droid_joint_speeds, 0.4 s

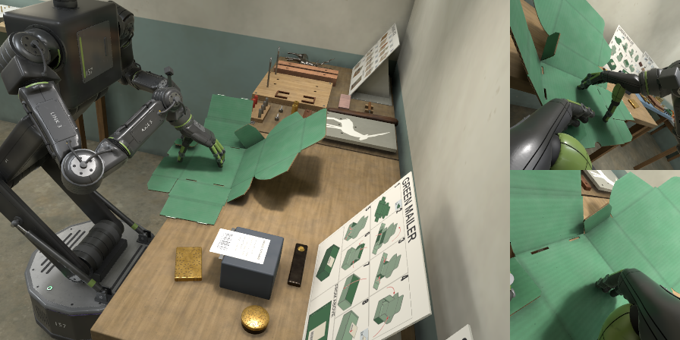R joints 45 27 -58 117 32 -87 43, 430 -35 840, -5 -2 -100, 90 42 -5, 96, tips 16 -12 123, 21 106 124, 4 107 125, -12 107 122, -28 104 102. L joints -23 36 -13 133 78 -34 34, 289 52 877, -12 -97 -22, -99 10 9, 96, tips 15 12 123, 22 -106 124, 4 -106 126, -13 -107 121, -27 -102 103. Torso joints 380. Base. Camera 777 -1059 1507, -14 83 -54, 97 23 10

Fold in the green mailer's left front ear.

[0.00, 0.00, 0.00, -0.01, 0.00, 0.01, 0.00, 0.00, 0.000, 0.000, 0.000, 0.000, 0.000, 0.000, -0.002, 0.000, 0.001, 0.000, 0.000, 0.000, 0.000, 0.000, 0.000, 0.27, 0.04, 0.15, 0.17, -0.38, -0.37, 0.59, 0.19, 0.000, -0.032, 0.003, -0.002, 0.042, 0.004, 0.000, 0.031, -0.002, 0.000, 0.035, 0.000, 0.002, 0.036, 0.018, 0.003, 0.000, 0.000, 0.000]
